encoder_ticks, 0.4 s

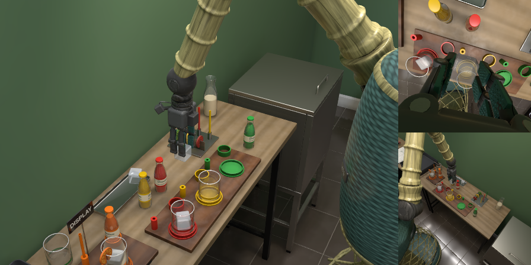R joints 141 -3 -10 121 24 -22 -3, 626 -285 1062, 1 0 -100, -42 -91 0, 41. Torso joints 792. Base. Camera 463 911 1946, 8 -82 -57, -100 -9 0
3656,2011,1935,3423,2317,1795,2016,41,792,0,0,2048

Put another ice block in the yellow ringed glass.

3664,2047,1954,3529,2316,1899,1997,31,792,0,0,2048
